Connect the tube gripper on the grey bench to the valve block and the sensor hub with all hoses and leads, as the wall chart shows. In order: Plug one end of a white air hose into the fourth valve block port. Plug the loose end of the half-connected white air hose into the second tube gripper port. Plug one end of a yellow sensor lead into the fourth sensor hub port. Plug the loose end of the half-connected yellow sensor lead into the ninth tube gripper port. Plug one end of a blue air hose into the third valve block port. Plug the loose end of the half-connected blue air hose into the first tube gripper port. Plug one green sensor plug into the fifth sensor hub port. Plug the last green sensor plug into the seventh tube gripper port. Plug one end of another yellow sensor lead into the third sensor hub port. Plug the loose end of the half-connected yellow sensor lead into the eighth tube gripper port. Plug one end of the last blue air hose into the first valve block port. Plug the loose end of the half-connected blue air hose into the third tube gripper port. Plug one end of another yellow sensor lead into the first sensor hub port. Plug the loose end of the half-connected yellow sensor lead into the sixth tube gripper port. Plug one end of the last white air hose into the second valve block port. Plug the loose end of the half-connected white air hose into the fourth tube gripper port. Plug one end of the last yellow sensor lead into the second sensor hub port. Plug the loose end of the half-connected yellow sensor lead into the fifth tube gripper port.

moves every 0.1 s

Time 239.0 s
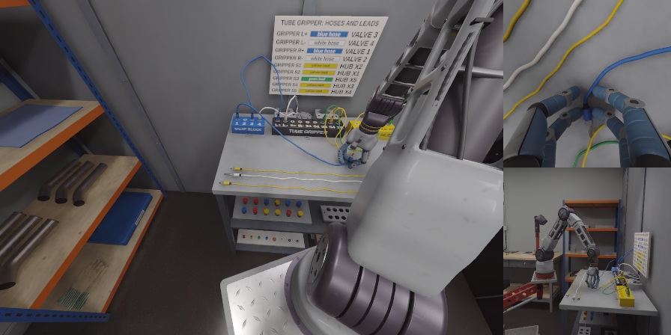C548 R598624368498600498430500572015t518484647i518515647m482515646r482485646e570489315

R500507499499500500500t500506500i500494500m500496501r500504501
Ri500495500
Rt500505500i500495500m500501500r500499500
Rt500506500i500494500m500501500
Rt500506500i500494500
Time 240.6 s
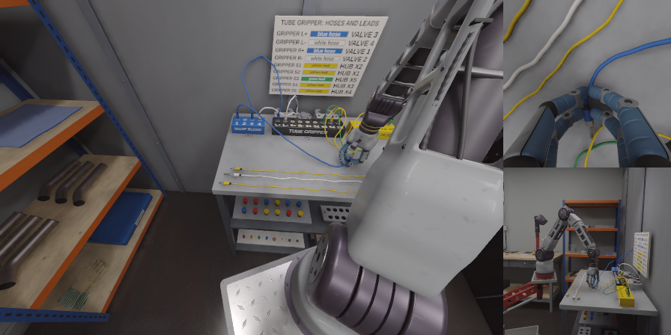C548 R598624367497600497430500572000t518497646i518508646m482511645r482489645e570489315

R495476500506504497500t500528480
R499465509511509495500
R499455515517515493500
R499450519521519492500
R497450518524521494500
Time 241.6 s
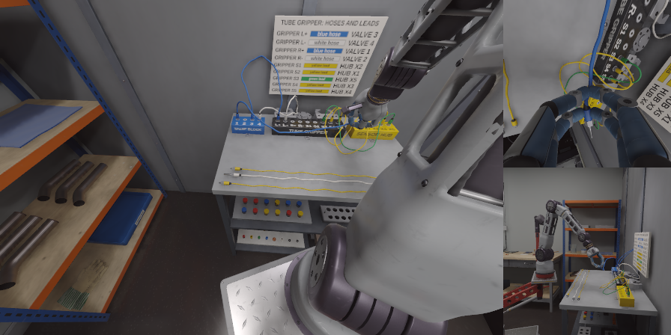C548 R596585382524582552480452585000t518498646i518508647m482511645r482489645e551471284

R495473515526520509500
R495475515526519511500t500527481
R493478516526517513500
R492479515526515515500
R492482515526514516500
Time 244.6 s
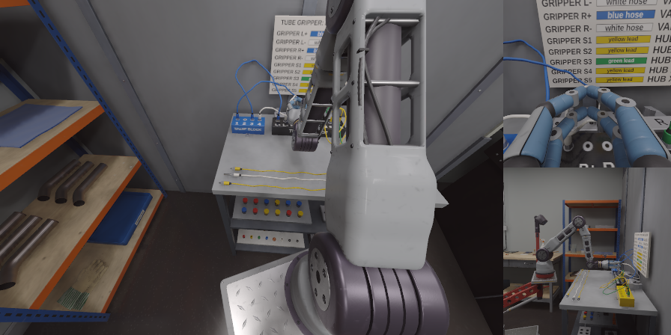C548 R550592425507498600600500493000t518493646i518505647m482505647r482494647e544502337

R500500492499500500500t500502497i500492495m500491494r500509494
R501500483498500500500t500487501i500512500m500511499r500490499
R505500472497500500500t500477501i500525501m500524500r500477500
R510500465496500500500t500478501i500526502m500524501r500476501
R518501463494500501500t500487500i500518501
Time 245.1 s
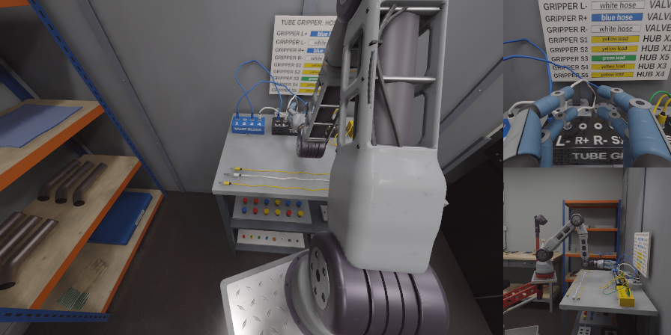C548 R553593413507503600600499493039t518471646i518526647m482526647r482474647e546498333

R523501468494500501500t500496500
R527501476494500500500i500502500
R526501484494499500500r500500499
R522499491496500500500t500501500r500501500
R516500495497500500500
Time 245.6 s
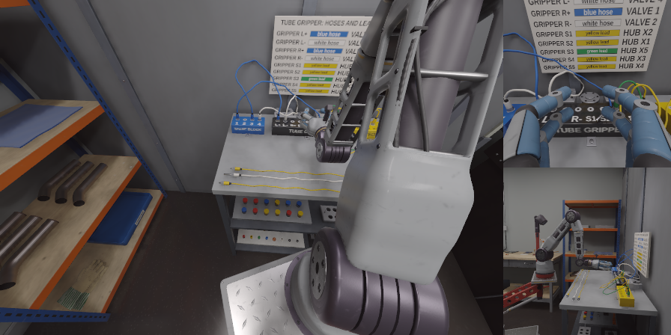C548 R565593403507512599600500493045t518470647i518530647m482530647r482470646e556492325

R509500498498500500500
hold
hold
hold
R501497505493501503500t500502500i500497500m500498500r500502500
R503495509485503507500t500505500i500494500m500494500r500505500
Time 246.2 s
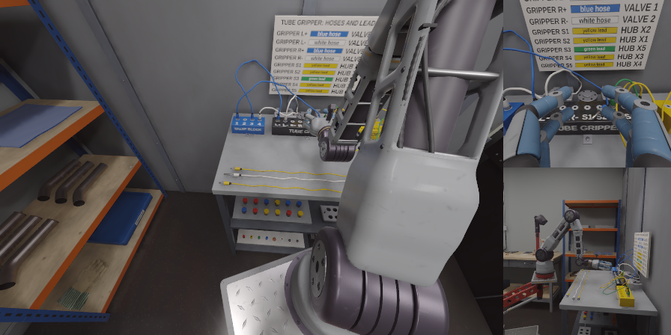C548 R567593403507517598600501493043t518470646i518530647m482530647r482471647e557490322

R505493512478506510500r500505500
R506495514473508512500t500505500i500495500m500494500r500505500
R508495515471511513500i500494499m500495499r500505499
R509497515471513514500t500510497i500484495m500485495r500515495
R508499515471514514500t500501500i500498500m500499500r500501500
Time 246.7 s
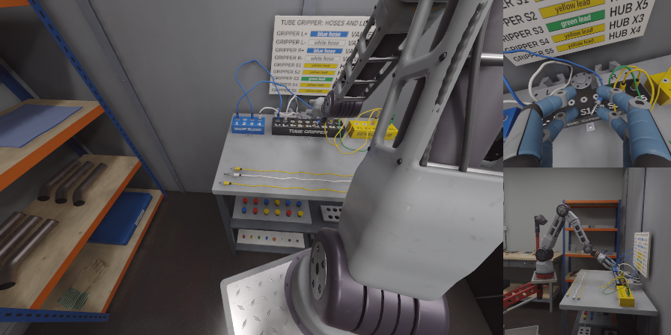C548 R570592410513559580595515474025t518478646i518519646m482520646r482480645e550479305

R509500514471514514500i500503501m500503501r500497501
R508503514472515513500i500508502
R509506514472515513500
R509508513472516512500
R508510512472516511500
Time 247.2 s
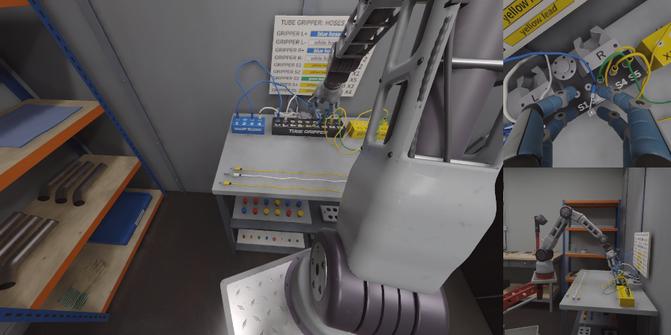C548 R574595417510592539580515442029t518478646i518523646m482522646r482478646e552485315

R506512510474514509500
R506515508478512508500
R504515505484508505500
R502515503489505503500
R501510502
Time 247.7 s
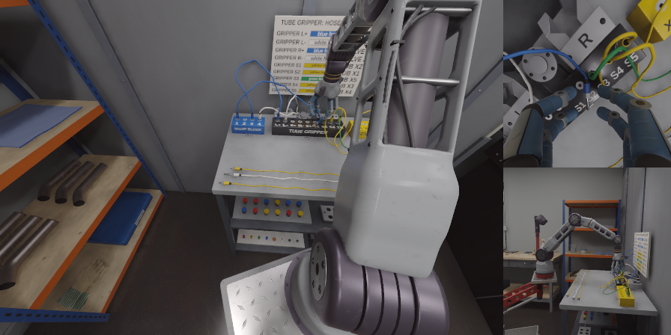C548 R576601420503600504567501425029t518478646i518523646m482523647r482477646e556499333

hold
R500500499500500500500
hold
R500501500t500501500i500499500m500499500r500501500
R499506500499499501500t500504500i500496500m500496500r500504500
R499512499499497501500t500507498i500490497m500490497r500510497
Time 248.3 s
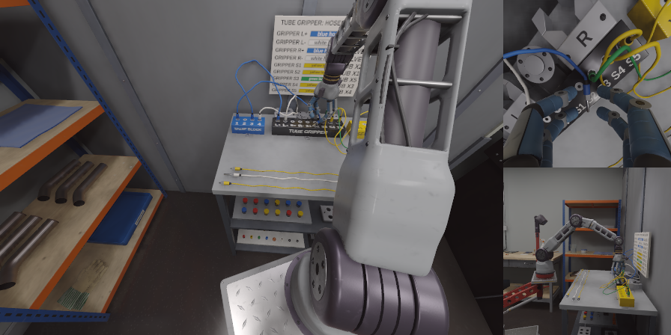C548 R576604420502600502566500425027t518479646i518522646m482522647r482478646e557501334

R499516499499497501500t500500501i500499500m500499500r500500501
R499516499499497501500t500500501i500499500m500499500r500500501
R499515500499498501500t500509497i500488496m500488496r500512496
R500512500t500501500i500500501m500501501r500501500
R500508500r500498500
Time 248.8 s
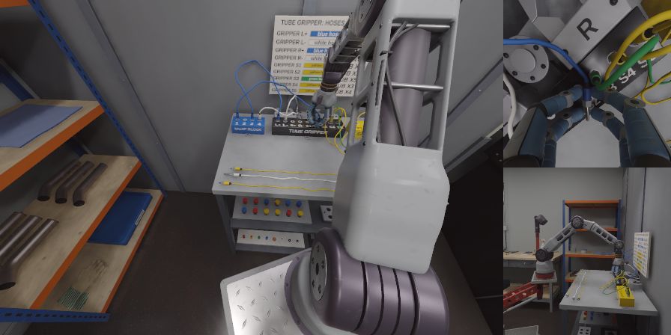C548 R576611419500600500570500428009t518487645i518512644m482512644r482488644e557504337

R500505500i500507503
R500503500i500504501r500496501
Rt500498501
Rt500497501i500504501m500505502r500497502
hold
Rt500500501i500501501m500502502r500498502
R500504499t500505500i500496500m500498501r500502501
Rm500496501r500504501
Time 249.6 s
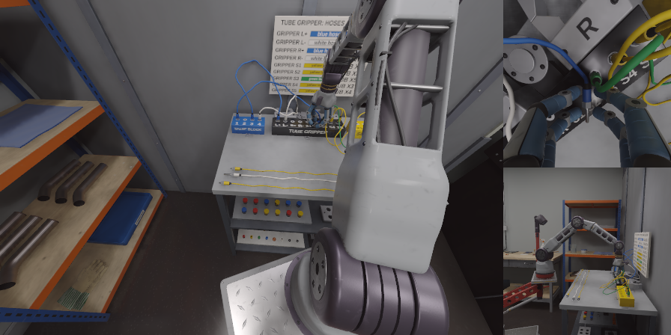C548 R576611419500600501570500428016t518484647i518517647m482516646r482483647e558504337

Rt500506499i500495500m500496500r500505500
Rt500505500i500495500m500495500r500506500
Rt500503500i500495500m500495500r500506500
Rt500499500i500500499m500495500r500505500
Ri500501500m500495500r500505500
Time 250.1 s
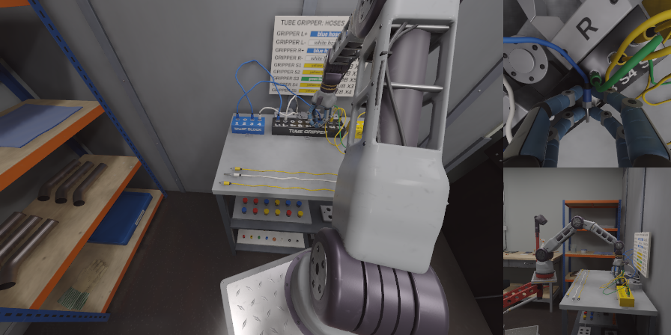C548 R576611419500600501569500428011t518487647i518514647m482510647r482489647e558504337

Rm500495500r500506500
Rt500502499i500499499m500499499r500501499
Rt500513495i500483493m500484492r500516492
Rt500523488i500468482m500469481r500531481
Rt500530482i500459473m500460471r500540471
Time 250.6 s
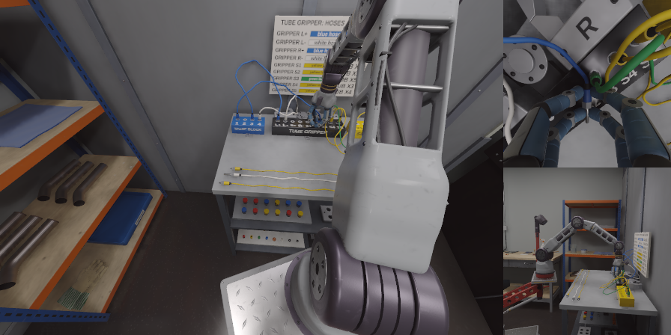C548 R576612419500600501569500428007t518489646i518512645m482508645r482492645e558504337

hold
hold
hold
R500499500
R500495500
R500492500
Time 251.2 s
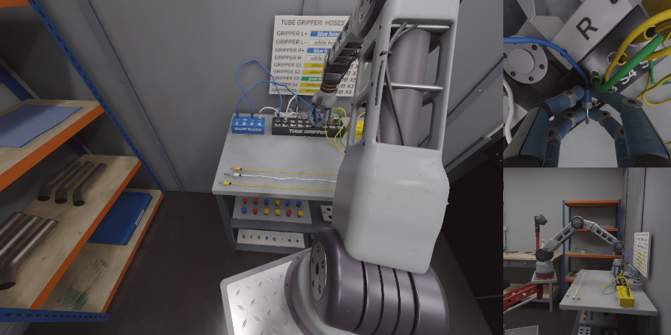C548 R576611419500600500570500428006t518489646i518512645m482507645r482492645e557504337

R499489499
R494486496501499500500
R488483492503497499500
R484483491511494498500
R483486493519491496500
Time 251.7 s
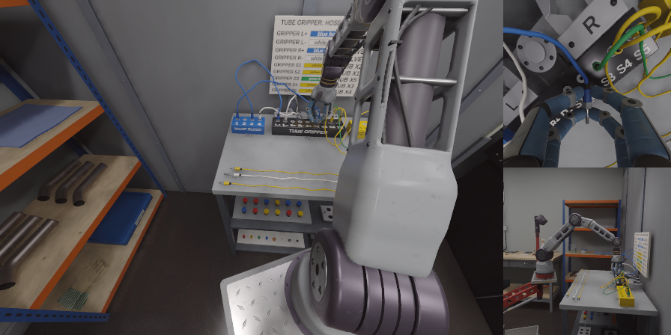C548 R572604417502600507572504431006t518489646i518512645m482507645r482492645e555497330

R484489495523490494500
R484492497523489494500
R485494498524489493500
R486495499524490493500
R486497500524490492500
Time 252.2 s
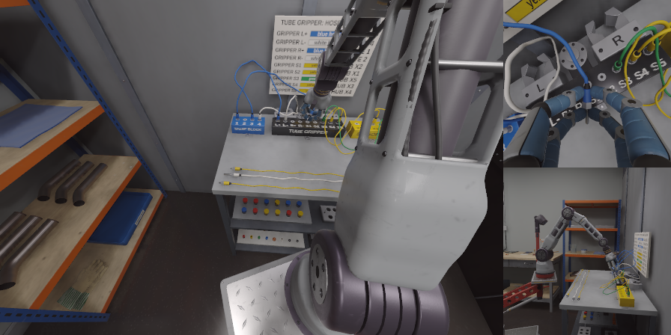C548 R564600417507588548585519451006t518489646i518512645m482507645r482492645e549484315

R487498501524490491500
R486499501524490491500
R486499502524491491500
R486500504524492490500
R487501505524493489500
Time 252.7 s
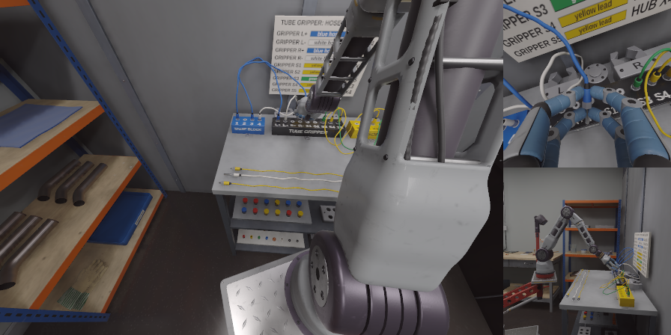C548 R558598418509559580595520475006t518489646i518512645m482507645r482492645e546483314

R488502505524493489500
R488504506524493489500
R489505508524495489500
R490506509524496489500
R492506509522497490500
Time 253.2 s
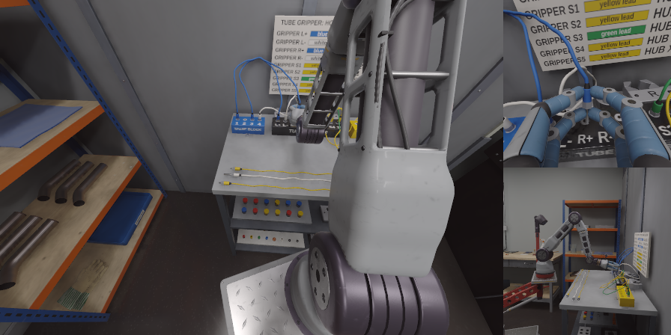C548 R552599422508520598599507490006t518489646i518512645m482507645r482492645e545496331

R494507509519498492500
R496506510514499495500
R498507509509499497500
R499504506
R500502503502500500500
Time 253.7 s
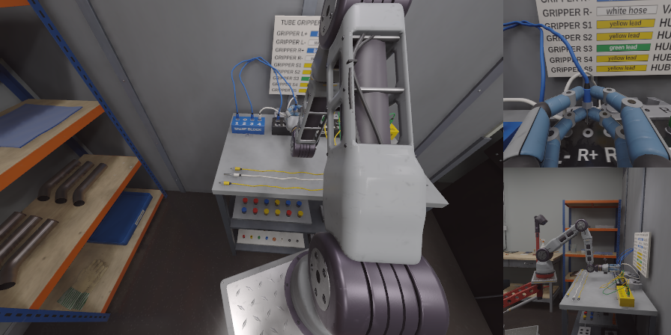C548 R550601426507498600600500493006t518489646i518512645m482507645r482492645e545509343

hold
R500501501
R500501501500500499500
R500506501502500498500
R500510501504500497500
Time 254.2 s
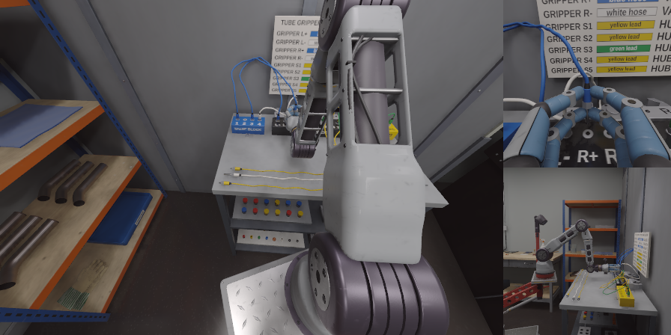C548 R550601426506497600600499494006t518489646i518512645m482507645r482492645e545511344

R500513501
R500513501
R499509501
R500506500
R500505500t500522486i500468478m500465475r500534476
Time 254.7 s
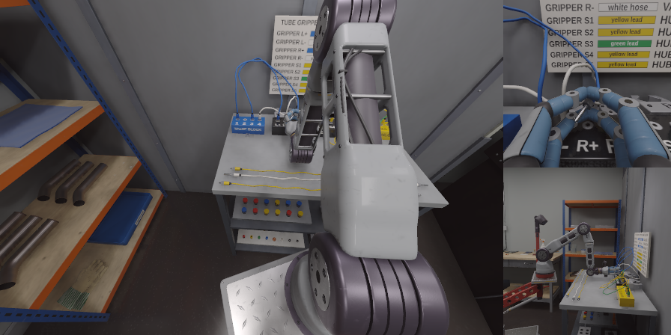C548 R550606426506494600600498493000t518495643i518505643m482504644r482496643e545516348

R501505500m500465474
R500505500t500496503i500504504m500501502r500497503
R500505500t500498503i500502504m500499502r500500503
Rt500499503i500501503
Rt500503501i500497501
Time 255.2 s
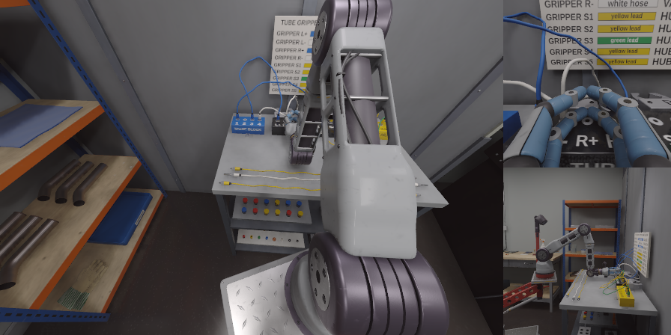C548 R550608426506494600600498493000t518492646i518507647m482507647r482493647e545518349

Rt500505497i500491496m500489495r500510495
Rt500517490i500475485m500473484r500527484
Rt500527482i500462472m500461471r500540471
R500500500500500500500t500520489i500472482m500470480r500531481
Rt500512493i500481489m500479488r500521488
Rt500505498i500491496m500489495r500511495
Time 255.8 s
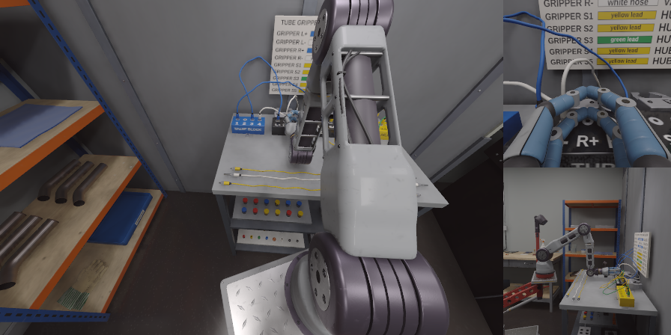C548 R550607426507495600600499493000t518495645i518505645m482505646r482495646e545517349

Rt500500499i500498499m500496498r500504498
Rt500500499i500499499m500497498r500504498
Rr500504498
R500498497499500500500t500498500i500501500m500500499r500500499
R500494491496500500500t500488501i500513501m500512500r500487500
R504487483492500500500t500477501i500525501m500524500r500475500
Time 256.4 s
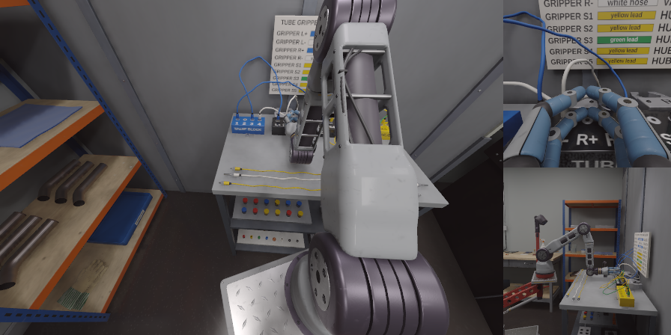C548 R550607425507497600600499493003t518489646i518508646m482509646r482492646e545515347

R508480475488500501500t500477500i500525501m500526500r500474500
R514475471486500502500t500486500m500518500r500483500
R518474472485500502500t500495500m500508500
R522478477485500501500i500502500m500502500r500498500
R522481482486500501500t500501500
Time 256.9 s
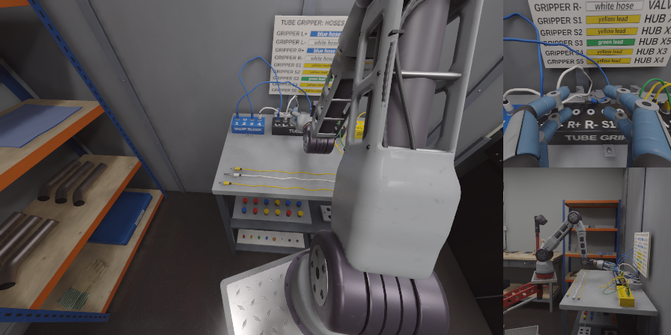C548 R557596412506521598600499494049t518467646i518533647m482533647r482467646e550492326

R519486489488500501500m500499500
R516490494491500501500r500501500
R511495498494500500500i500499500
R505498499t500501500m500499500
hold
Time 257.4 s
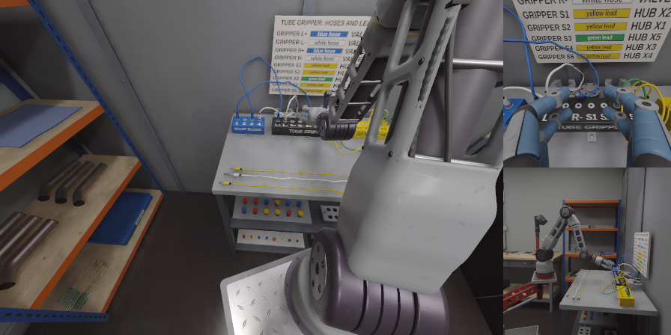C548 R564592408506534594600499494048t518468646i518532647m482532647r482468646e552484313

R500500500
Ri500499500
R500498503497502504500t500503500i500496500m500496500r500504500
R500496509493504509500t500505500i500494500m500495500r500505500
R500493514488508514500m500495500
R501494518483511517500t500505500i500494500m500495500r500505500
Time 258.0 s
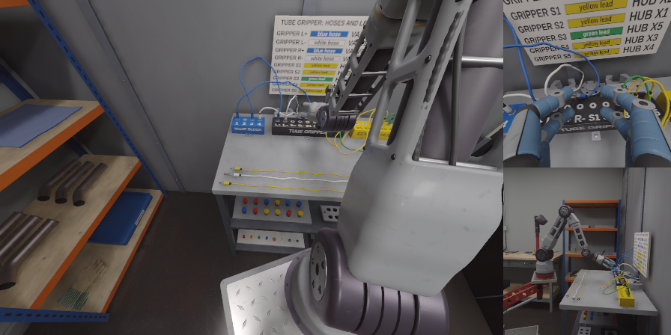C548 R564591411507543590599510487038t518473646i518527647m482528647r482472646e550481310

R500495519480514519500t500505500i500495500m500495500r500505500
R501497520480515519500m500496500r500505500
R501498519480517518500t500507498i500488496m500489497r500511497
R501500519480518517500t500501500i500499500m500499500r500501500
R499501519480519515500i500502500
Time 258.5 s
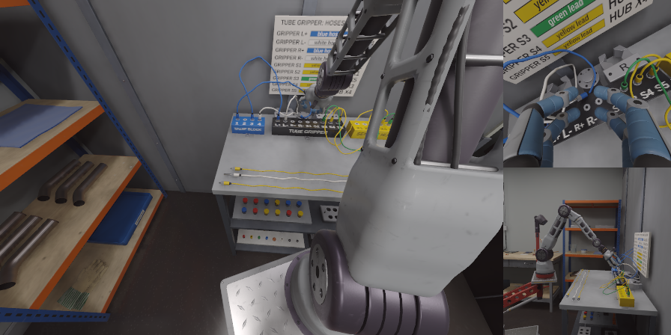C548 R565591421510573567583530454020t518480645i518517645m482519645r482482645e548481309

R500503518480520514500t500497501
R501504517480522512500
R501505517480522511500
R501507517480522509500
R501509516480523508500
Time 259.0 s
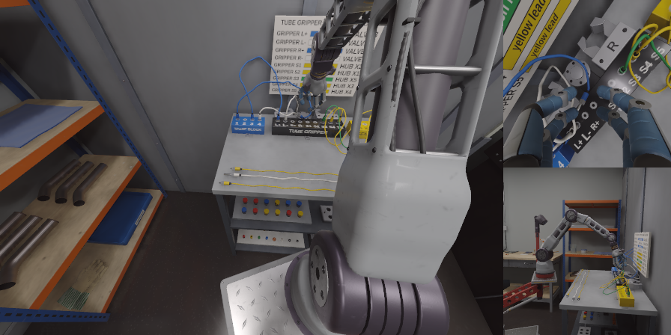C548 R565593429511594533552523418029t518478646i518522646m482522647r482478646e548491325

R500511514481522506500
R500511511484519504500
R500512508488514503500
R500512505491510502500
R501510502
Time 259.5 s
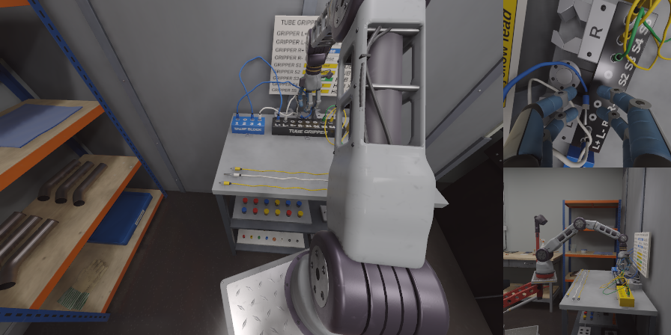C548 R565599433510599504524502403029t518478646i518522646m482522647r482478646e549507341

R500505500498502500500
hold
hold
R500501501
R501507503499499505500
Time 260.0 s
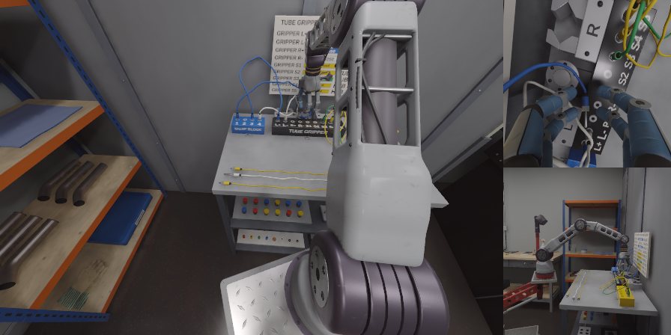C548 R565600433510599502522500402029t518478646i518522646m482522647r482478646e549509342

R501514504498499510500
R502519503497499511500
R501519502498499508500
R500516501499499505500
R500512500
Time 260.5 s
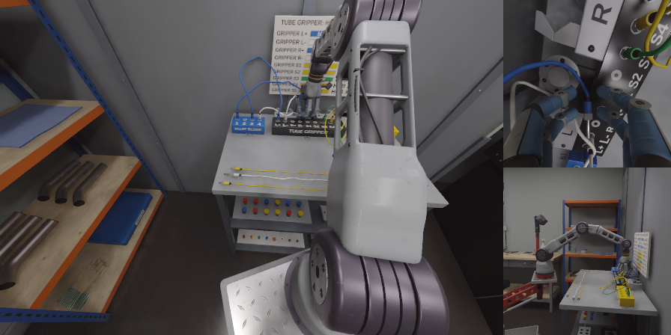C548 R565609435496600499524500403029t518478646i518522646m482522647r482478646e554515347

R500508500
R500506500
R500503500
R500502500
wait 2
Rm500488498r500511498
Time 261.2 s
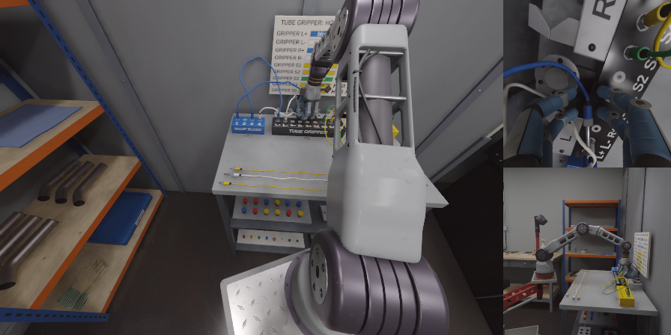C548 R565611435495600499524500403029t518478646i518522646m482522647r482478646e554516347

Rm500484494r500516494
Rm500484494r500516494
Rm500484493r500516493
Rm500485492r500515492
hold
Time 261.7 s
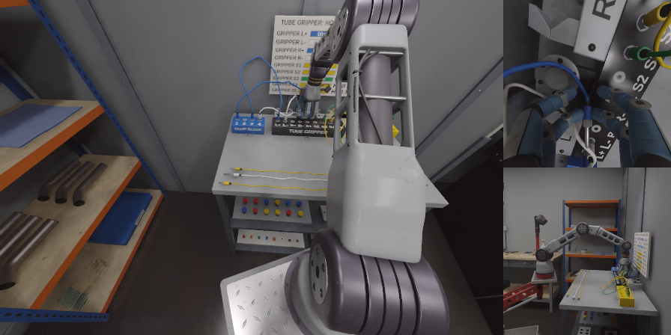C548 R565611435495600499524500403029t518478646i518522646m482512644r482488643e554516347

Rm500485493r500515493
hold
hold
R501497499
R501493499500499500500
R501491499500493500500
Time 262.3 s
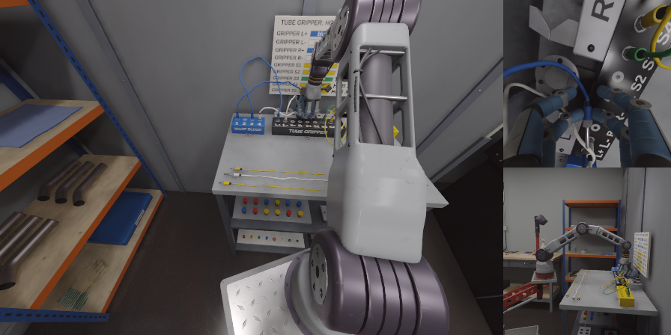C548 R565610434495600499524500403029t518478646i518522646m482512643r482488643e554516347

R500492499500487500500
R500493499500483500500
R500495499500481500500
R500497500500480500500
R500498500500480500500
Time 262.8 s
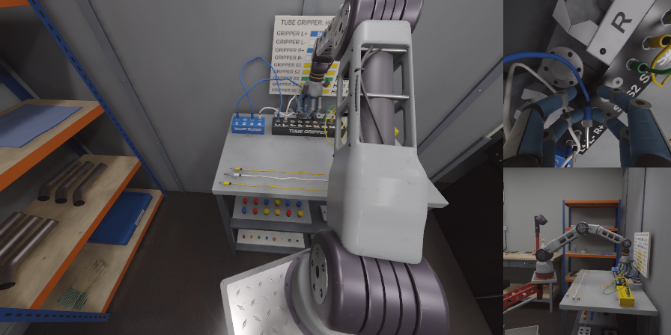C548 R565607434496600498551500414029t518478646i518522646m482512643r482488643e554515346

R500499499500481500500
R500499499500481500500
R499499499500480500500
R499500499500480499500
R499500499500481499500
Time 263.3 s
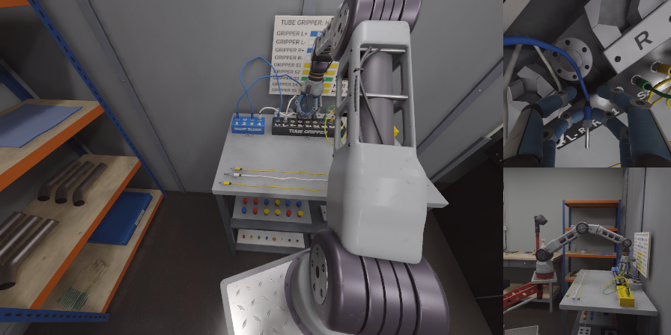C548 R565607433497600497578500437029t518478646i518522646m482512643r482488643e553515346

R499500499500481500500
R498500499499481500500
R498501498499480500500
R498502498500480500500
R499502498500481500500
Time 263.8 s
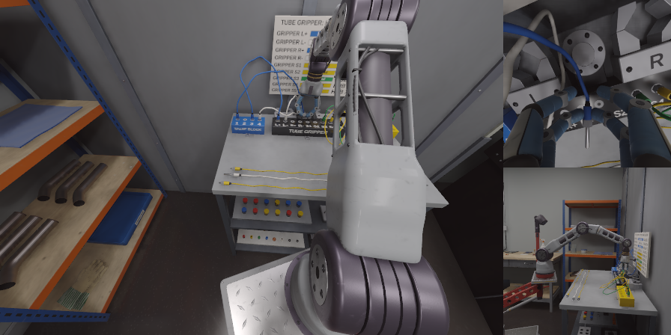C548 R564607433498600495595500468029t518478646i518522646m482512643r482488643e553515346

R498502498500481500500
R498504497500481500500
R499505497500487500500
R500507497500493500500
R501507498
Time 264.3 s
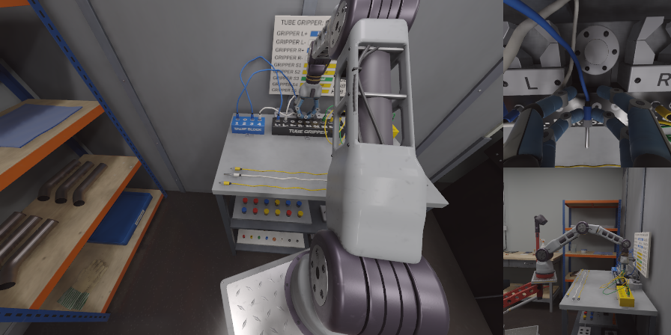C548 R564609431499600495600500493029t518478646i518522646m482512643r482488643e552514346

R500506499
R500504500
R500504501
R500504501
R500504500
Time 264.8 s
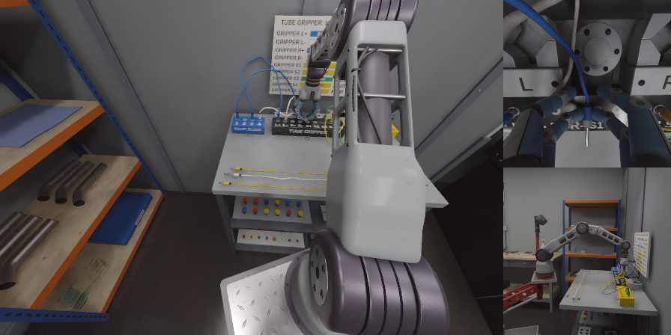C548 R564612431499600495600500494029t518478646i518522646m482512643r482488643e552515347

R500503500
R500503500
hold
hold
R500499501
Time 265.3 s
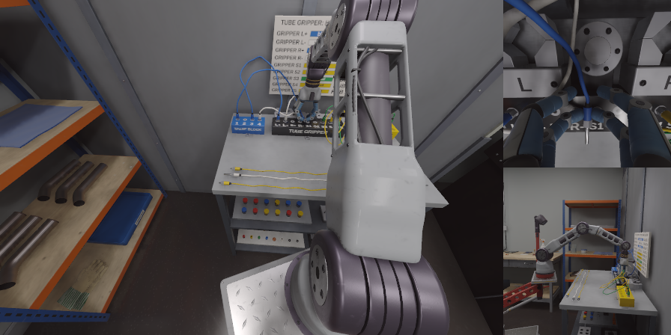C548 R564612431500600495600500494029t518478646i518522646m482512643r482488643e552515347

R500496500
R500492500
R500489499
R499482497501500499500
R497477493504500499500
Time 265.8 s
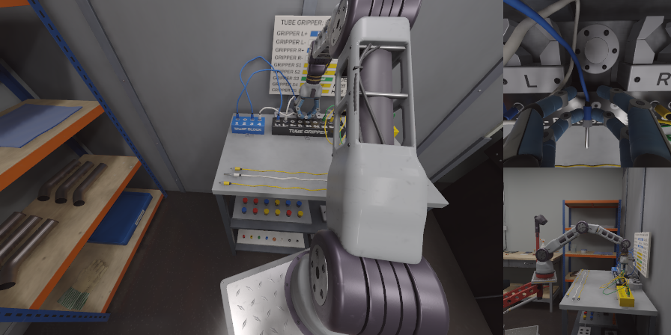C548 R564607431500600495600500494029t518478646i518522646m482512643r482488643e552513345

R495475491513500499500
R494476490521499498500
R492479490525499497500
R492485491526500497500
R492489492526500498500
